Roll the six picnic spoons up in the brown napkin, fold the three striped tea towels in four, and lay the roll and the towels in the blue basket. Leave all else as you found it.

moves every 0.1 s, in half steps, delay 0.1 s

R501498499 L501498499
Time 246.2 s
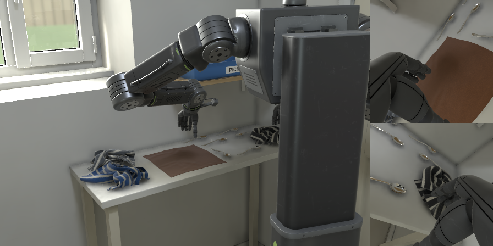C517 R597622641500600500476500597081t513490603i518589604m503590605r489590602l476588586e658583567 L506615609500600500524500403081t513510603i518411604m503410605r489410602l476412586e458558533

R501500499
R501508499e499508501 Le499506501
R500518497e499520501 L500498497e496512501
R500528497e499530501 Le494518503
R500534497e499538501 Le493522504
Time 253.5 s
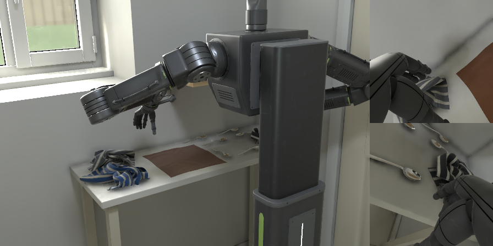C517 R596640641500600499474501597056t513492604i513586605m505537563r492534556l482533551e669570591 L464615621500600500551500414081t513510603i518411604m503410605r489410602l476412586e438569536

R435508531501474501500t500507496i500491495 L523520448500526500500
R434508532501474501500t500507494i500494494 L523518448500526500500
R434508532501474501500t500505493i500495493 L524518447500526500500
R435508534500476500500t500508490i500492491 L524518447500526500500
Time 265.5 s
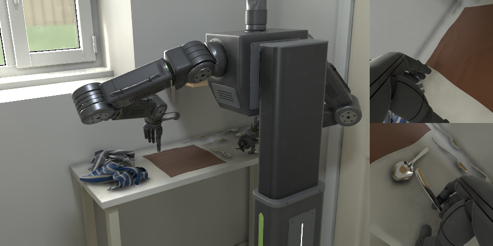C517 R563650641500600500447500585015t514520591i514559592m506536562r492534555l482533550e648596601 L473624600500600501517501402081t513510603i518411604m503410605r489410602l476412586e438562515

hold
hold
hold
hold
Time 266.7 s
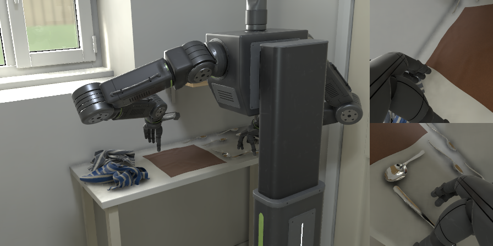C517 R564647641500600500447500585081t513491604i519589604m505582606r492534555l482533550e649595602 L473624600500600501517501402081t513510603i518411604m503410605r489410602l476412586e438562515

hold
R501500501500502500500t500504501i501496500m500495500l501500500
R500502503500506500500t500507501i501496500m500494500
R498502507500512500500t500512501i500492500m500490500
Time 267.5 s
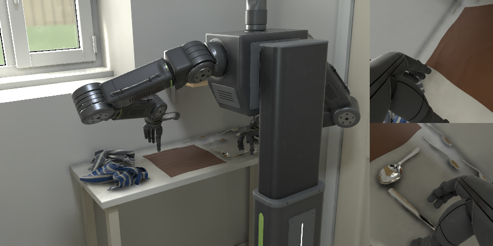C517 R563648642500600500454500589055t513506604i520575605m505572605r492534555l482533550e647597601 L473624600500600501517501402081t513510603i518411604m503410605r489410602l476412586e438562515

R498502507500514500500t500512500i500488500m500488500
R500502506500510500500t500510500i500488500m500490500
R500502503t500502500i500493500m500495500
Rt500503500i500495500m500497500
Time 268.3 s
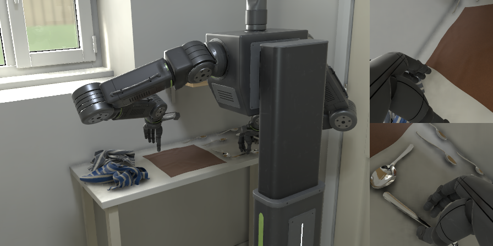C517 R563649644500600500461500592020t513524604i520557605m505555605r492534555l482533549e644600599 L473624600500600501517501402081t513510603i518411604m503410605r489410602l476412586e438562515

Rt500498501i500499501m500502501r500500501l500500501
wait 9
R501502499
R501504499
R501506499
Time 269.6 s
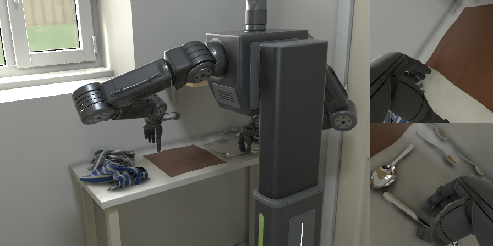C517 R563649644500600500461500592022t513522605i520556606m505557606r492534556l482533550e644600599 L473624600500600501517501402081t513510603i518411604m503410605r489410602l476412586e438562515

R501506499
R501506499
R501506499
R501506499
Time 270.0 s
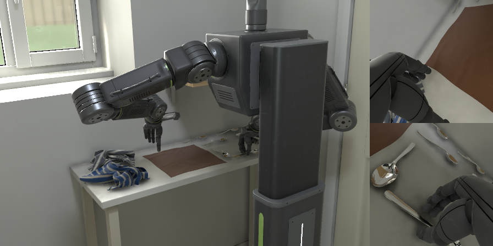C517 R563650644500600500461500592022t513522605i520556606m505557606r492534556l482533550e644600598 L473624600500600501517501402081t513510603i518411604m503410605r489410602l476412586e438562515

R501506499
R501506499
R501506499
R501500499
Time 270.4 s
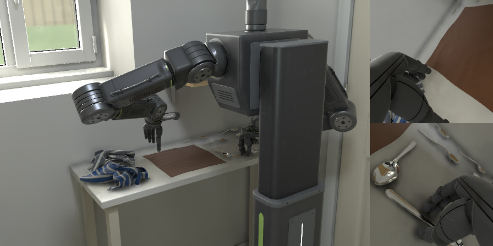C517 R563651644500600500461500592022t513522605i520556606m505557606r492534556l482533550e644600598 L473624600500600501517501402081t513510603i518411604m503410605r489410602l476412586e438562515

hold
Ri500501500
Ri501501499
hold
hold
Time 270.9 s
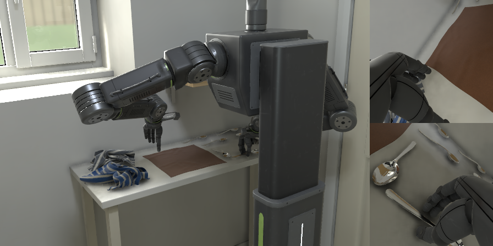C517 R563651644500600500461500592022t513522605i520557605m505557606r492534556l482533550e644600598 L473624600500600501517501402081t513510603i518411604m503410605r489410602l476412586e438562515

R501498499t500503500i500499501m500497500
R501496499t500506500i499496501m500494500
hold
Rt500505500i500493500m500494500
Rt500505500i500493500m500494500
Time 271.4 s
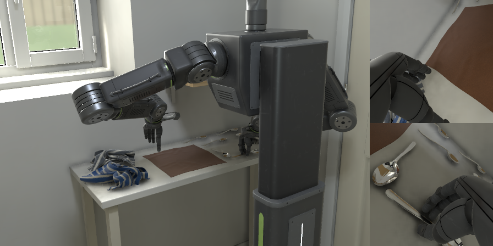C517 R563651644500600500461500592014t513527605i520554606m505552606r492534556l482533550e644600598 L473624600500600501517501402081t513510603i518411604m503410605r489410602l476412586e438562515

Rt500505500i500493500m500494500
Rt500505500i500493500m500494500
Rt500502499i500496499m500499499
Rt501508497i499495498m500497498r500500499l500500499
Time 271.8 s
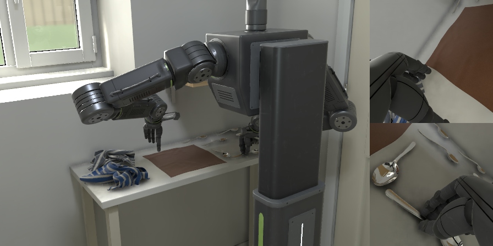C517 R563651644500600500461500592004t513531605i520547607m505546606r492534556l482533550e644600598 L473624600500600501517501402081t513510603i518411604m503410605r489410602l476412586e438562515

Rt501514494i498493496m500495496r500500497l501500498
Rt502517493m500493496
R501498499l501500498
R501490499t502510496i499495498m499495498r500500498l500500498
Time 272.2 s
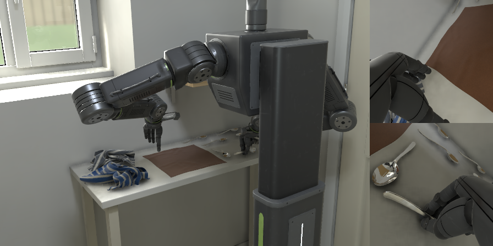C517 R563651644500600500461500592000t512537602i519542605m505543604r492534553l483533549e644600598 L473624600500600501517501402081t513510603i518411604m503410605r489410602l476412586e438562515

R501480499r500500498
R501472499r500500498l500500498
R501470499m500495498r500500498
R501470499r500500498l501501498
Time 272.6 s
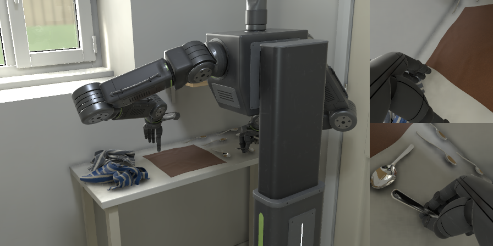C517 R563648644500600500461500592000t513538602i520543605m504542604r492534551l482533547e644600599 L473624600500600501517501402081t513510603i518411604m503410605r489410602l476412586e438562515

R501472499r500500498
R501480499r500500498l500501498
Rr500501498
hold
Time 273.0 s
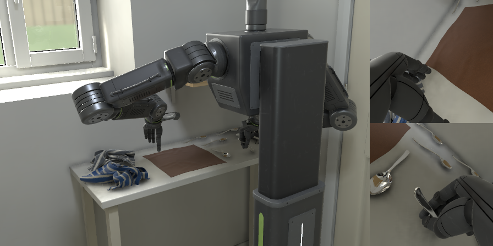C517 R563644644500600500461500592000t513538602i520543605m505542604r492534549l483534544e645600599 L473624600500600501517501402081t513510603i518411604m503410605r489410602l476412586e438562515

Rl500501499
Rr499501499
R501500499
R501508499
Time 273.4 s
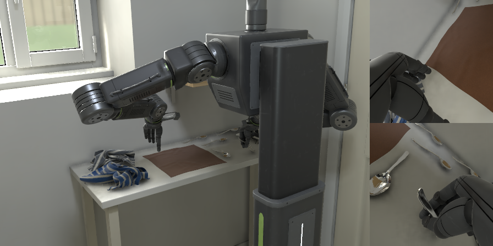C517 R563643644500600500461500592000t513538602i520543605m505542604r492535548l482535543e645600600 L473624600500600501517501402081t513510603i518411604m503410605r489410602l476412586e438562515

R500518500r500501500
R500524500
R501528499
R501526499
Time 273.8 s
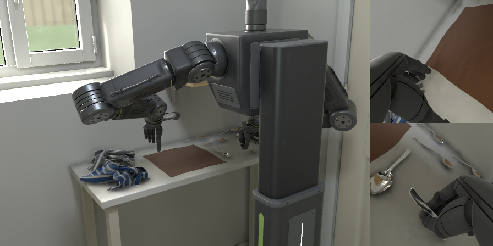C517 R563646644500600500461500592000t513538602i520543605m505542604r491536547l482535543e644600599 L473624600500600501517501402081t513510603i518411604m503410605r489410602l476412586e438562515

R501526499
R501518499
hold
hold
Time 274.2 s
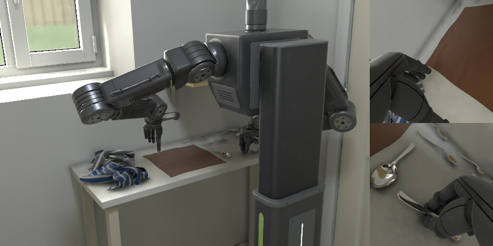C517 R563650644500600500461500592000t513538602i520543605m505542604r491536547l482535543e644601598 L473624600500600501517501402081t513510603i518411604m503410605r489410602l476412586e438562515

hold
Rt501509497
Rt501503499i499500499m500501499r500500501l500499501
Rt500491502i500509501m500510501r500498503l500499503
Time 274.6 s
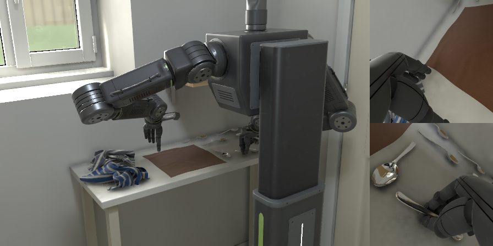C517 R563651644500600500461500592000t513538603i520543605m505542604r491536547l482535543e643601598 L473624600500600501517501402081t513510603i518411604m503410605r489410602l476412586e438562515

Rt500483502i501513501m500514501r500498507l501498505
Rt500483502i501512500m500514501l501499506
Ri500508500
Rr500500502l500500501
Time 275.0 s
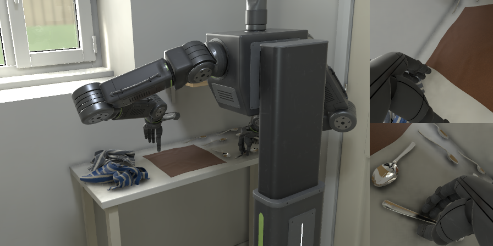C517 R563650644500600500461500592021t513523605i521555605m505557605r492534554l482533549e643601598 L473624600500600501517501402081t513510603i518411604m503410605r489410602l476412586e438562515

Rm500501500l500500501
Ri500501500r500500501
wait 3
R496500496500494500500t500501500i500499500m500499500
R493500493500486500500t500502500i500498500m500498500
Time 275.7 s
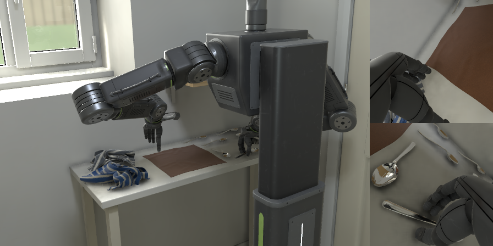C517 R563650644500600500461500592026t513520605i520558605m505559605r492534555l482533550e644601598 L473624600500600501517501402081t513510603i518411604m503410605r489410602l476412586e438562515

R489500491503480500500t500505499
R489500491503478500500t500502500i500498500
R489502491501478501500t500503500i500498500m500499500
R489502491500480500500t500507498i499496499m500497499r500500498l500500499
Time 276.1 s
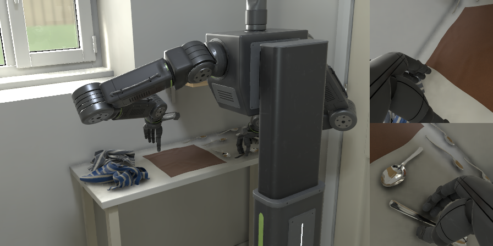C517 R561651643500600501453500588021t513523604i520556605m505557605r492534555l482533550e644600600 L473624600500600501517501402081t513510603i518411604m503410605r489410602l476412586e438562515

R493500496500486500500t499500500i500499500m500499500r500499500l500499500
R497500497i500501500r500500501l501500500
R500500497t500496501r500500501l500500501
hold
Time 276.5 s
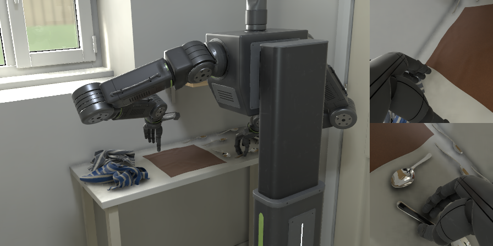C517 R559651642500600501445500583017t513525604i520554605m505556605r492533555l482532550e645599602 L473624600500600501517501402081t513510603i518411604m503410605r489410602l476412586e438562515

Rt500499500
Rt500503500i500497500m500498500
Rt500505500i500495500m500496500
Rt500505500i500495500m500495500
Rt500505500i500495500m500495500
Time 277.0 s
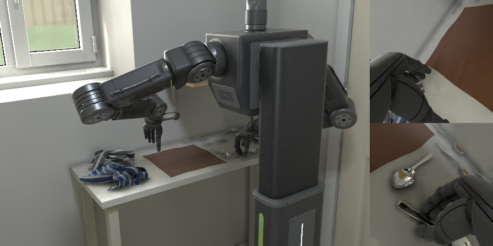C517 R559651642500600501445500583016t513525604i520553605m505554605r492534556l482533551e645599602 L473624600500600501517501402081t513510603i518411604m503410605r489410602l476412586e438562515

Rt500504500i500495500m500495500
Rt500504500i500495500m500495500
Rt500505500i500494500m500495500
Rt500501500i500499500m500499500
